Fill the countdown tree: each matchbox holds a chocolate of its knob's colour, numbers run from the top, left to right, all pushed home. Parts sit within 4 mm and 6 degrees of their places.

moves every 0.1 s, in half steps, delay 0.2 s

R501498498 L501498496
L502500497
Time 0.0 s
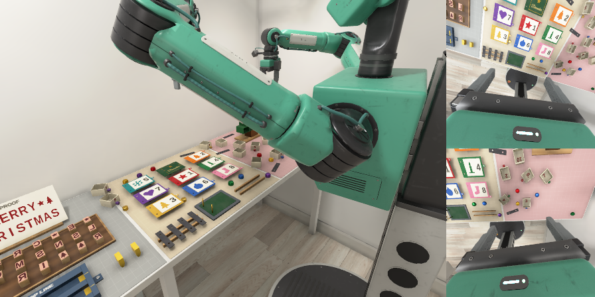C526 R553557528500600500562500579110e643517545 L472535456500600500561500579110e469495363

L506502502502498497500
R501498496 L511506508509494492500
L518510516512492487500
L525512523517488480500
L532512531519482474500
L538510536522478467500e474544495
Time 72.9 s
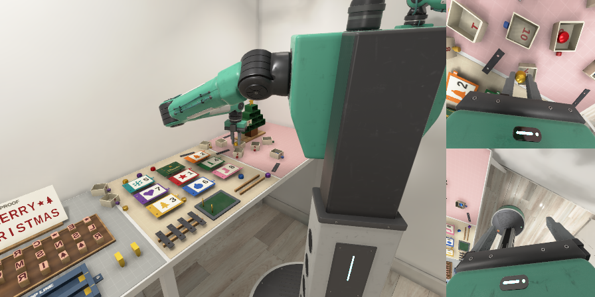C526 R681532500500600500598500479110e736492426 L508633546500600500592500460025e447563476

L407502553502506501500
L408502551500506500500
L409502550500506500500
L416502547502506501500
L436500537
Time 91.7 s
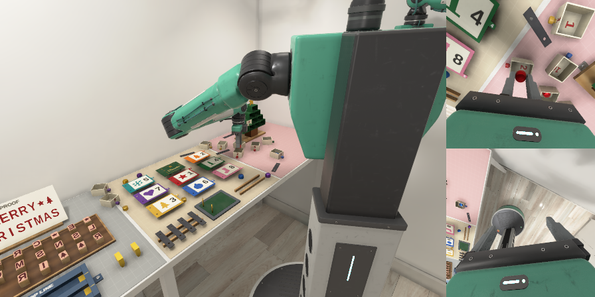C526 R681532500500600500598500479110e736492426 L516634538500600500529500596025e450576470

L498546499
L500536500
L500520500500500500504
L500508497
hold
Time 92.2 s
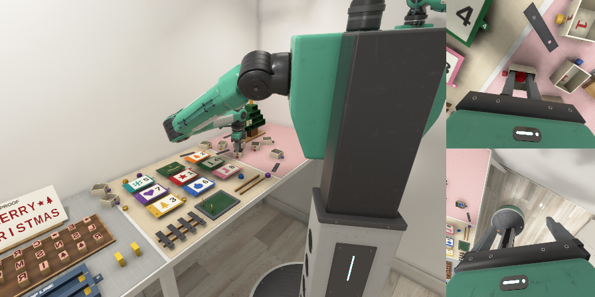C526 R681532500500600500598500479110e736492426 L515645538500600500529500596025e452579469

hold
hold
L500482500
L500464500
L497440500
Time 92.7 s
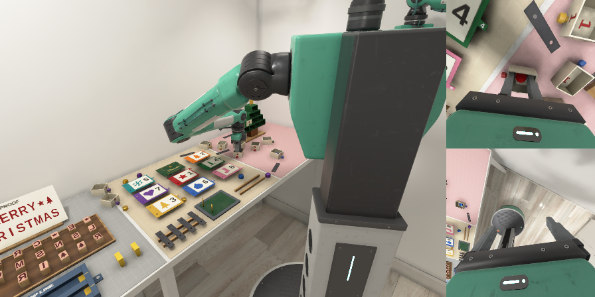C526 R681532500500600500598500479110e736492426 L515645538500600500529500596029e452579469

L489428505e486468512
L465446521503504510500
L440476538506510522537
L423496550509512529500
L413506558510512530500
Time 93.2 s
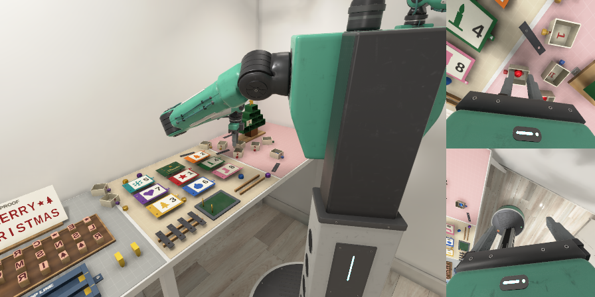C526 R681532500500600500598500479110e736492426 L510632542495600502531500595029e449574471

L410508558512512531500
L410506558514512532500
L414508556515512531500
L419506552514512528500
L439504539512508521500e501492508
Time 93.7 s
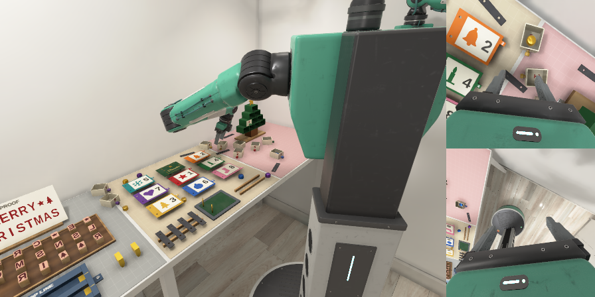C526 R681532500500600500598500479110e736492426 L486634558468594514541501591066e449570474

L462502524509506514500
L482498511
hold
hold
hold
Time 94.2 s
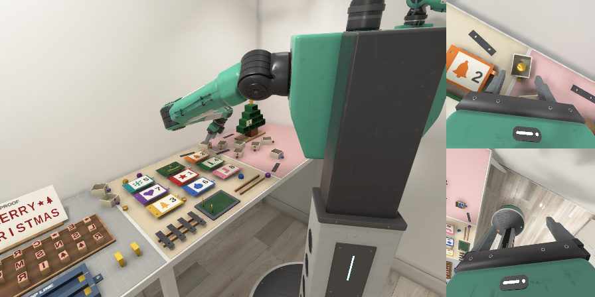C526 R681532500500600500598500479110e736492426 L475635566456587523546500589066e449569475

hold
hold
L503498500
hold
L501498498
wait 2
L497510498499500502500
L493524500500498503500
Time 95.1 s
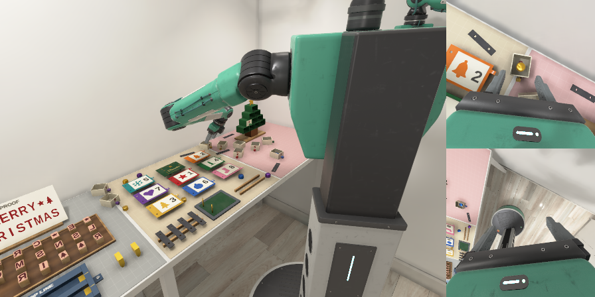C526 R681532500500600500598500479110e736492426 L475635566456587523547500589066e449569475

L492538501
L492540501
L494532501
L496520499
L498508499
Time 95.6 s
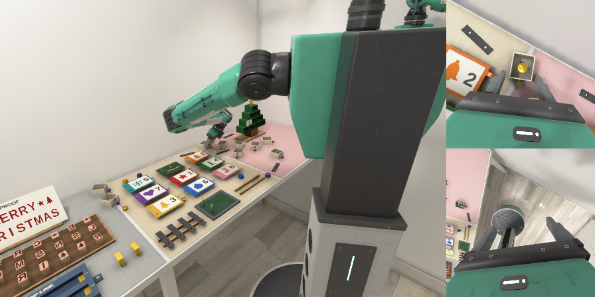C526 R681532500500600500598500479110e736492426 L473644567455586523546500589066e452573476

hold
hold
L500498497500500500478
hold
hold
L500498500
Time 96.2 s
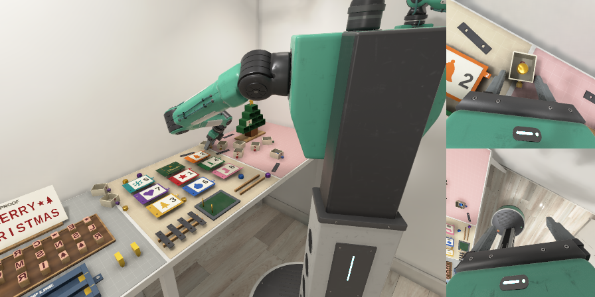C526 R681532500500600500598500479110e736492426 L473646567455586523546500589055e452573476

hold
hold
hold
L501482498
L502462497
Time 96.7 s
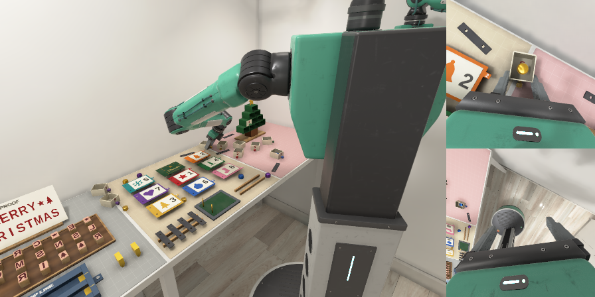C526 R681532500500600500598500479110e736492426 L473646567455586523546500589047e452573476

L508436496
L522422491498502499500
L553440482498506499500e498486509
L583470474500508500500e514506515
L601490470500508500500e526522519
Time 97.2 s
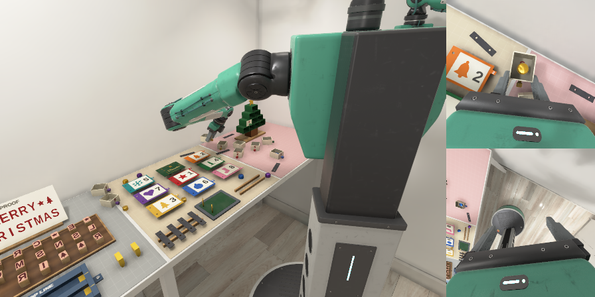C526 R681532500500600500598500479110e736492426 L476632566456587523547500588047e449569475

L605498468500510500500e532528521
L605498468500510500500e538530523
L606498467501510498500e544532525
L605498468501510498500
L605500468500510500500
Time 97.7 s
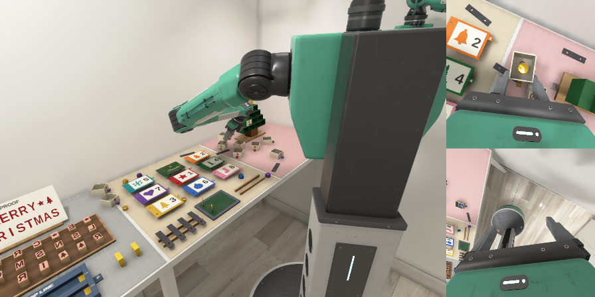C526 R681532500500600500598500479110e736492426 L504630558458587527555500584047e455574480

L605500475500510500500
L607500487500510500500e570530537
L604498510500510500500e578522545
L598496535500510500500e586516548
L585498560500510500500e586508548
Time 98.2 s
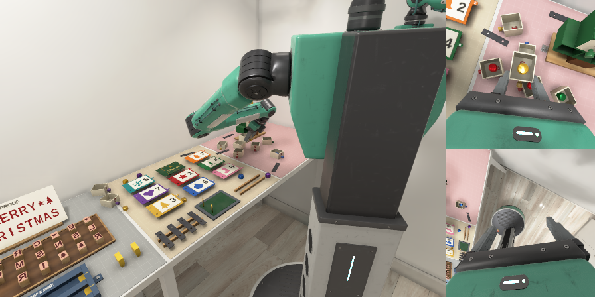C526 R681532500500600500598500479110e736492426 L536630553461586532563500577047e475584490

L572498578501510498500e582496548
L553498586501510498500e571488545
L534498585501510498500e559482538
L507498565501508498500
L485496541
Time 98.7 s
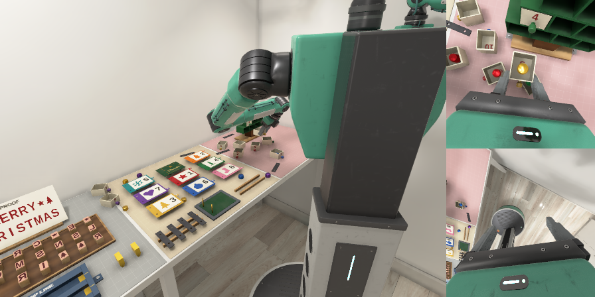C526 R682532500500600500598500479110e736492426 L553630571463586534569501572047e493584500

L481498519
hold
hold
hold
L498498499
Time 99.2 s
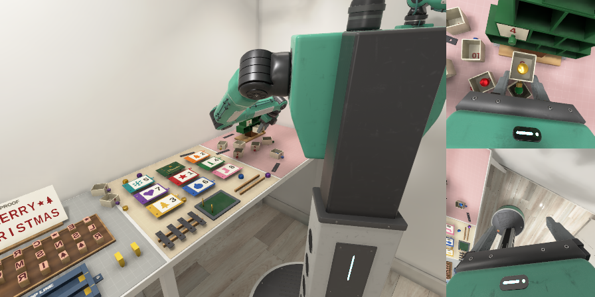C526 R681532500500600500598500479110e736492426 L552629579465587536571500570047e496581503

hold
L497498498
L496498499
L496498499
hold
hold
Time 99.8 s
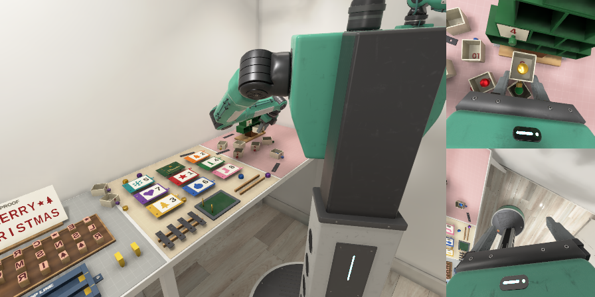C526 R682532500500600500598500479110e736492426 L552629579465587536571500570047e496581503

L492498504500502500500
L485498514
L479498522500502500500
L477498521
L485498511
hold
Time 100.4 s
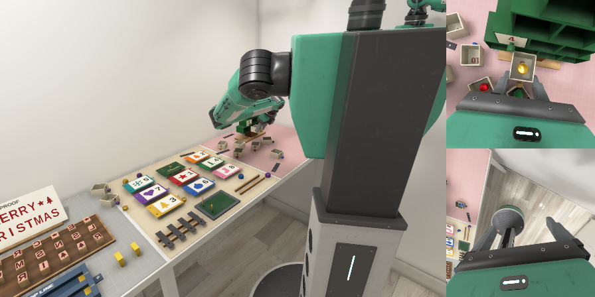C526 R682532500500600500598500479110e736492426 L548629583465587536572500569047e494580503

hold
hold
L498498499
L492498507
L479498519
L472498524
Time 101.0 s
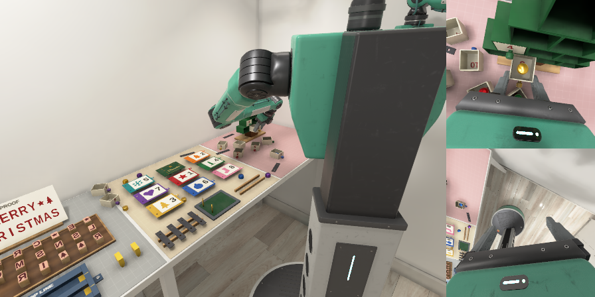C526 R682532500500600500598500479110e736492426 L547629584465587536572500569047e494580503

L477498521
L486498512500500500510
L493498502500500500508
hold
hold
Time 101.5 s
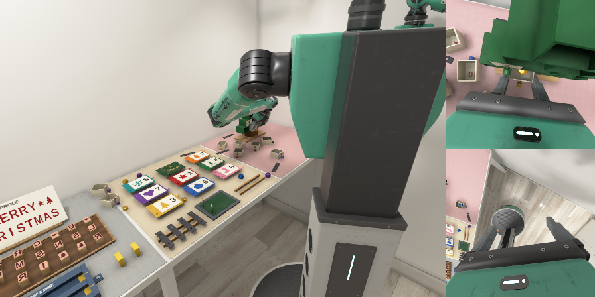C526 R682532500500600500598500479110e736492426 L542629589465587536572500569055e493579504

L512500487505500504500
L536504462512500511500
L539504457513500512500e515514496
L521500475508500506500
hold
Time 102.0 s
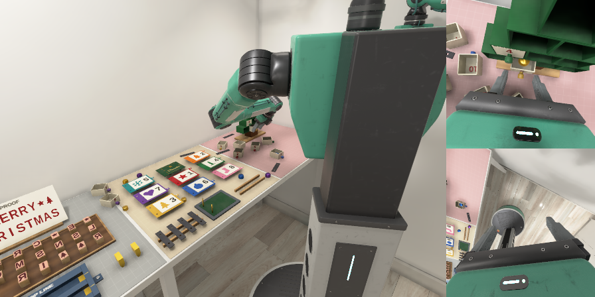C526 R682532500500600500598500479110e736492426 L548630583460582542572500569055e495581503

hold
L498500499500500500469
hold
hold
hold
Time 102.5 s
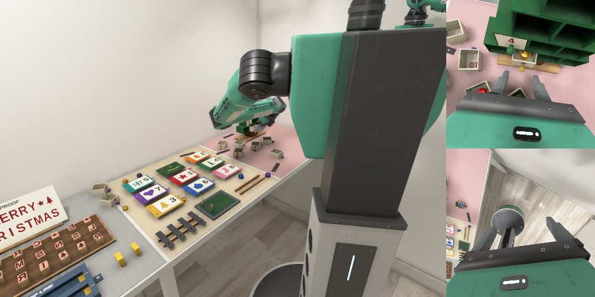C526 R682532500500600500598500479110e736492426 L549630583460581542572499569041e495581503

L491498506
L480498517
L474498525
L475498524
L479498519
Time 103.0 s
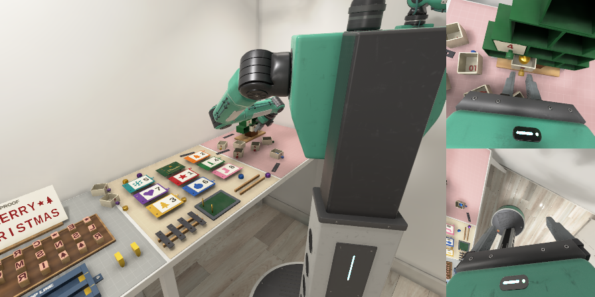C526 R682532500500600500598500479110e736492426 L545630586460581542572500569024e495580503

L482498514
L486498509
hold
hold
hold
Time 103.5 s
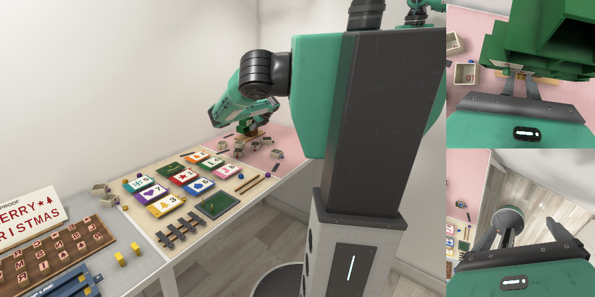C526 R682532500500600500598500479110e736492426 L541630590460581542572499569024e494579504

L509498487
L521498475
L531498458
L532500449500504500540e499508494
L521502451500514500540
L504502458500524500534
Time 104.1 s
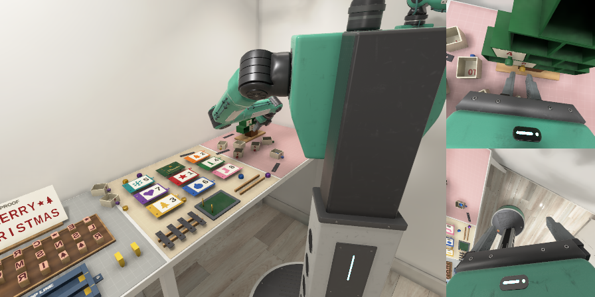C526 R682532500500600500598500479110e736492426 L547630583460581543572499569024e494581502

L491502461500532500500
L486504462500536500500
L484504461502536501500
L486504462502536501500
L487504461500536500500
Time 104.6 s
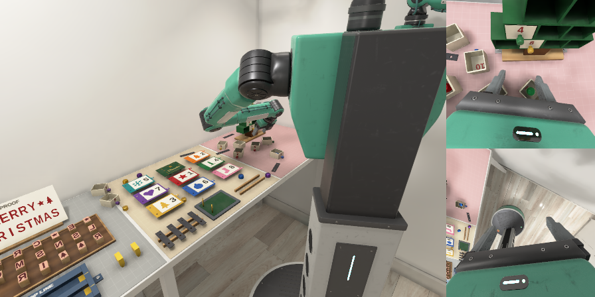C526 R681532500500600500598500479110e736492426 L547631572472581552588499547066e479581495

L488504459500536500500e443478473
L486504458502536501500e445474474
L485504459502536501500
L486504458500536500500
L488504459500536500500
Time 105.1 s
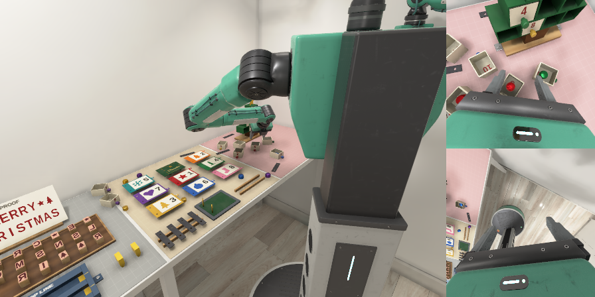C526 R682532500500600500598500479110e736492426 L543633563489580559598500518066e466576489

L488502459501534498500
L490502460501532498500
L491502468500524500500
L494502481500516500500
L499500492
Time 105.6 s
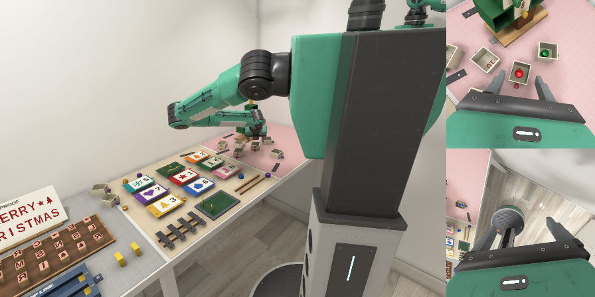C526 R681532500500600500598500479110e736492426 L540634552509579561599500485066e452569480

hold
hold
hold
L499512502
L499526504502500501500
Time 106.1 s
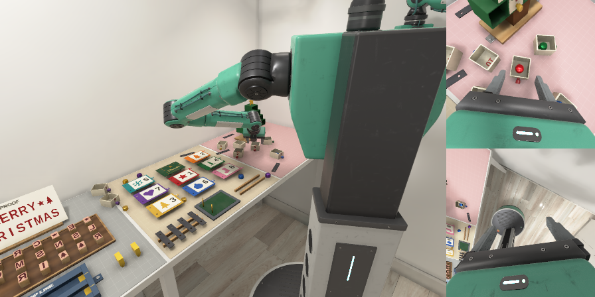C526 R681532500500600500598500479110e736492426 L539635549513579560598500478066e450567478

L500538507
L501542508
L502534504
L500520503e508506506
L500508500
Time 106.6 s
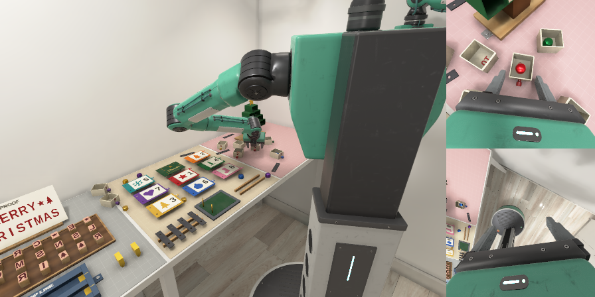C526 R681532500500600500598500479110e736492426 L540643552513579560598500478066e452571478

hold
hold
L500498497500500500478
hold
hold
hold
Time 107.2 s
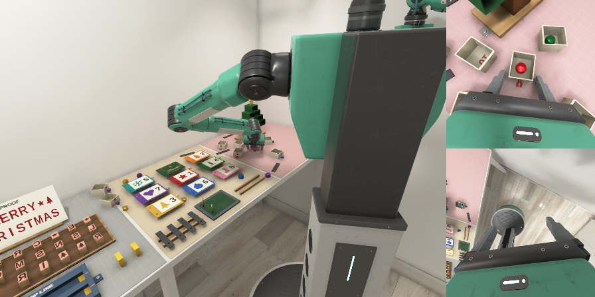C526 R681532500500600500598500479110e736492426 L540645552513579560598500478048e453572479

hold
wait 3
L500482500
L500462500
L503438502
L507426508500498500500
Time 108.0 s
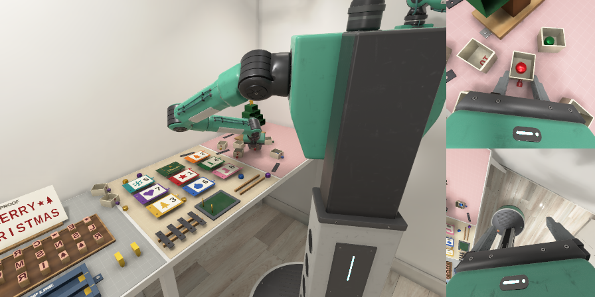C526 R681532500500600500598500479110e736492426 L540643552513579560598500478047e453571479

L517438520500488500500
L528458533501476498500e540512540
L538474543501468498500
L542484548500466500500
L543486549500464500500
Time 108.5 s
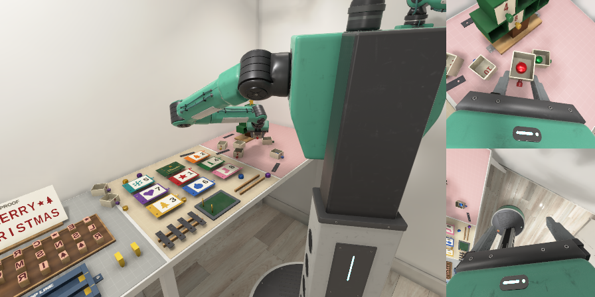C526 R681532500500600500598500479110e736492426 L546628559504579562600500494047e459571486

L542484551502464501500
L543484549502464501500
L543484549500462500500e593514549
L542484548500462500500e594506547
L542484548502464501500
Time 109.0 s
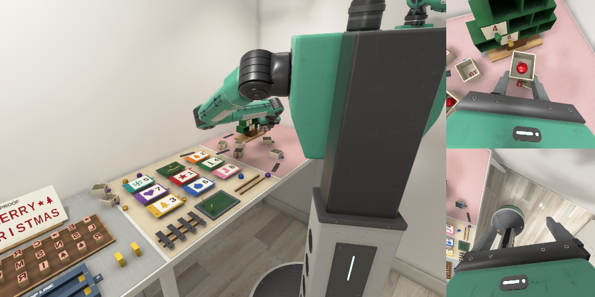C526 R682532500500600500598500479110e736492426 L558624573483579559596500528047e483578500

L543484549503464500500
L540484547501464498500
L525486551500466500500
L506490552500468500500
L492492538503476500500
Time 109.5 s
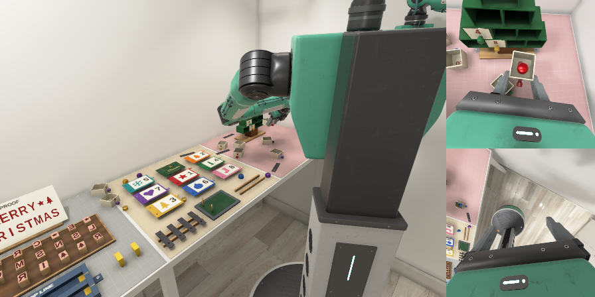C526 R682532500500600500598500479110e736492426 L568621587463579549581501559047e509578509

L485496521503484500500
L486496509
L493498502500498500500
hold
hold
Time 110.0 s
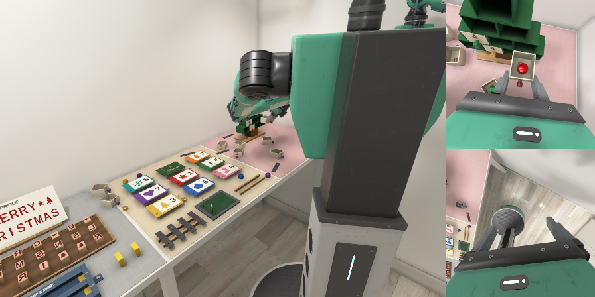C526 R682532500500600500598500479110e736492426 L566620593457579544572500570047e516576511

L491498506498502499500
L483498513497502498500
L477498518e495486506
L476498519
L483498513
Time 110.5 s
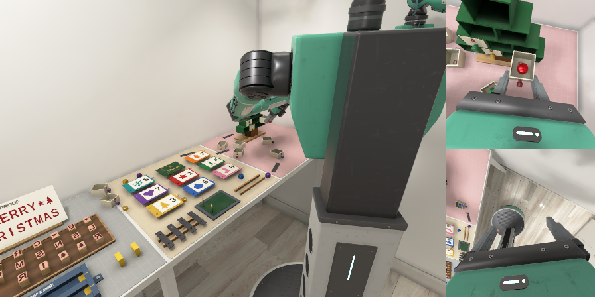C526 R682532500500600500598500479110e736492426 L564620596458580543572500569047e515575512

hold
hold
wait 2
L485498511
L472498524
L472498524
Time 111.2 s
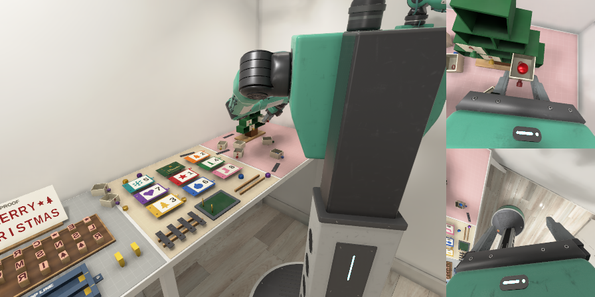C526 R682532500500600500598500479110e736492426 L562620598458580544572500569047e514574512

L481498516500500500510
L488498506500500500508
hold
hold
L502500494
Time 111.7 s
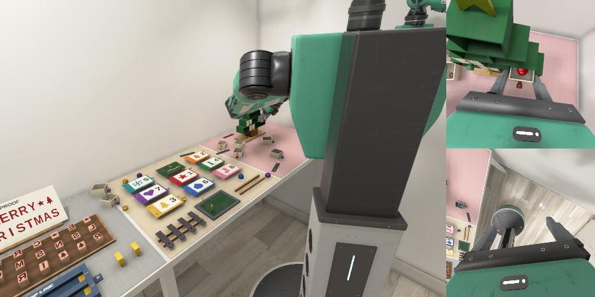C526 R682532500500600500598500479110e736492426 L557620603458580543572501569055e514572513

L522502474
L539504457503498500500
L529502467
L509498487
hold
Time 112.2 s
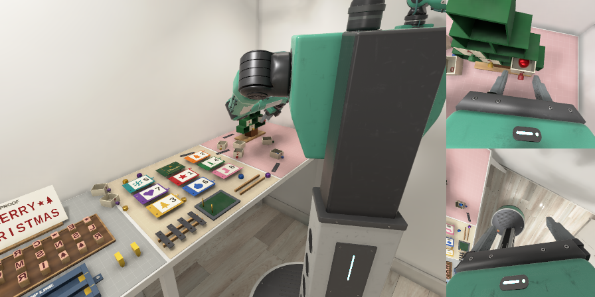C526 R682532500500600500598500479110e736492426 L562621598458580544572500569055e514574512

L498500499500500500469
hold
hold
hold
L497498500
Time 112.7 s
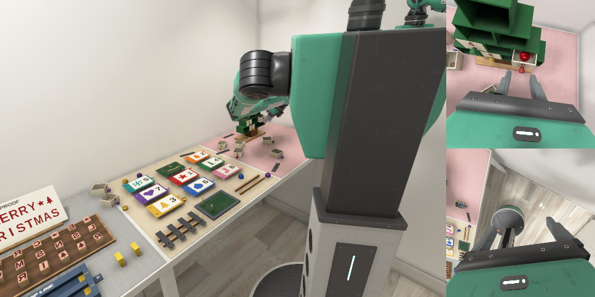C526 R682532500500600500598500479110e736492426 L563621597458579544572500570024e515575511

L486498512
L475498521
L471498523
L476498519
L480498517
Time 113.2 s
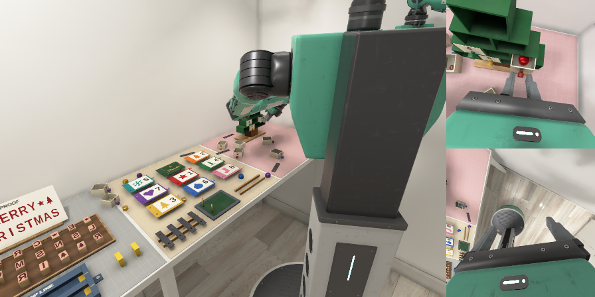C526 R682532500500600500598500479110e736492426 L561621600458579544572500570024e515574512

L485498514
L490498507
hold
hold
L508498486e503496502
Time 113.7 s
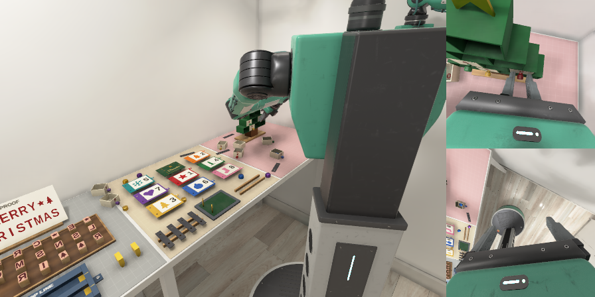C526 R682532500500600500598500479110e736492426 L556621604458579544572500570024e514573512

L521498471
L527500450498504499500
L520504433497510498540
L487508426496522495540
L456512425495532494540
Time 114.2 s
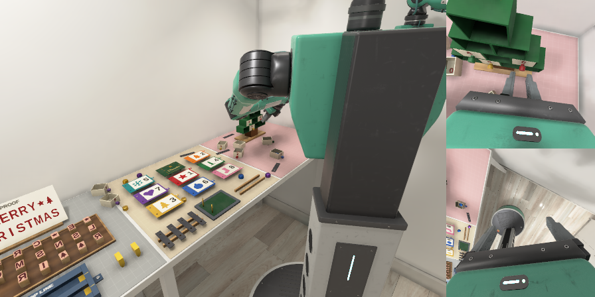C526 R682532500500600500598500479110e736492426 L561621596459580544573500568024e510576510

L437516427492536494519e380506457
L437516427491536496500
L438516425491536496500
L440516426490538497500
L438514425490538497500
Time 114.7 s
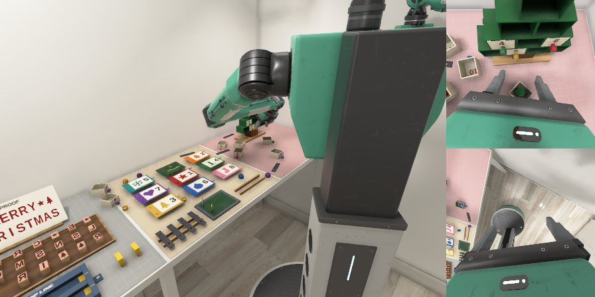C526 R681532500500600500598500479110e736492426 L549625577477584549590499543066e479578497

L438514425490536497500e403466443
L438516425490536497500e408456442
L438516425490538500500
L440514423490538500500
L440514423490536500500
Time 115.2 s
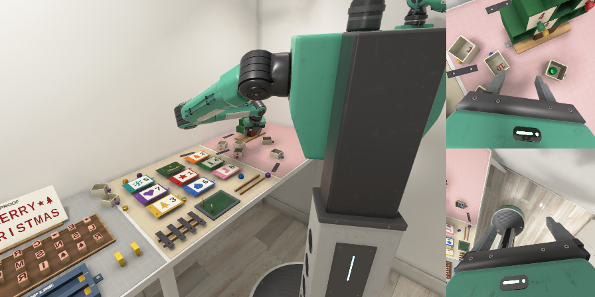C526 R681532500500600500598500479110e736492426 L534629559494588547599500513066e457571484

L441514425490536500500
L443514429490534500500
L456510445492526501500
L473506465496516502500
L489502482497508500500
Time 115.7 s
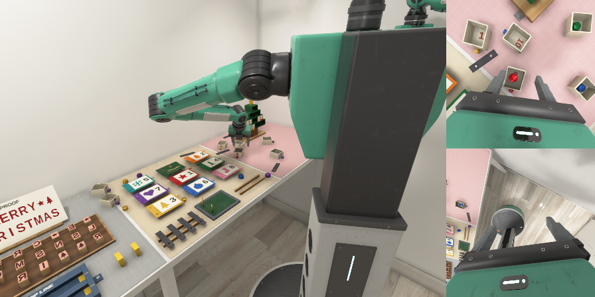C526 R681532500500600500598500479110e736492426 L516634537510592538597500476066e437553465

hold
hold
hold
hold
hold
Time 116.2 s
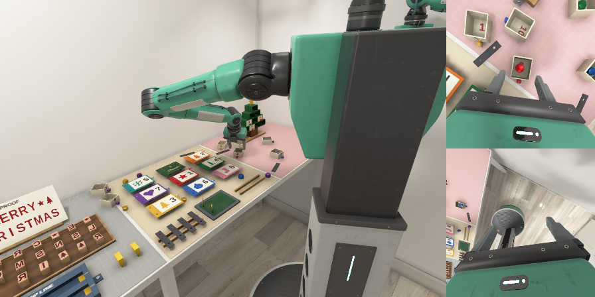C526 R681532500500600500598500479110e736492426 L514635534511593536596500471066e436552464

hold
L501500498
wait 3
L502510497502500501500
L502524494
L502536494
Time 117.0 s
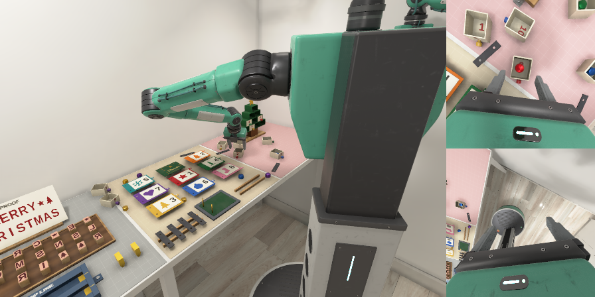C526 R681532500500600500598500479110e736492426 L514636534511593536596500471066e436552464

L501542496
L501534498
L498520499
L500508497
hold
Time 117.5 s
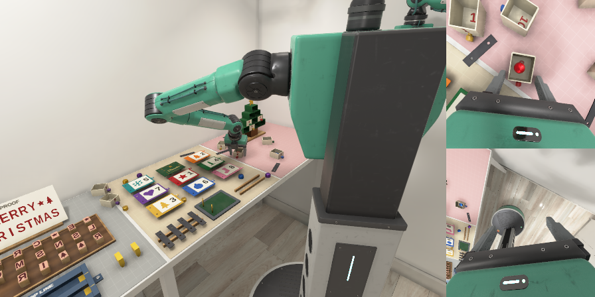C526 R681532500500600500598500479110e736492426 L514645534511593536596500471066e438557465

hold
L500498497500498500478
hold
L501498498
hold
hold
